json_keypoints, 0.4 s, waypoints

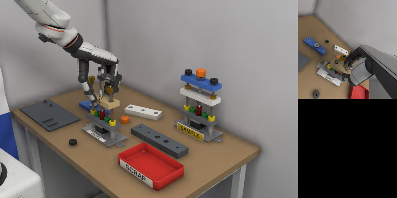R 548 99 155, -2 -14 -99, 99 -11 -1, 37, tips 21 38 176, 34 97 178, 10 97 178, -14 61 79, -31 59 72. Base. Camera -166 -754 651, 67 61 -42, 66 -75 -1
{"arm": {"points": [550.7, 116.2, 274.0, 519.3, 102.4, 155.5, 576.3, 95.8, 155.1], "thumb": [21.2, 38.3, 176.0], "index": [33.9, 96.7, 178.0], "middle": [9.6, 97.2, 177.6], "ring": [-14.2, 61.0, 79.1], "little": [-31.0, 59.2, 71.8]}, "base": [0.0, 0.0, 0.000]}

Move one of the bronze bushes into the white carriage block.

{"arm": {"points": [550.8, 116.0, 271.5, 527.1, 101.3, 152.8, 569.0, 96.4, 152.6], "thumb": [23.2, 58.2, 170.5], "index": [32.3, 86.2, 175.5], "middle": [8.6, 87.2, 174.5], "ring": [-14.4, 61.5, 78.8], "little": [-30.2, 58.6, 72.7]}, "base": [-0.1, 0.0, 0.000]}
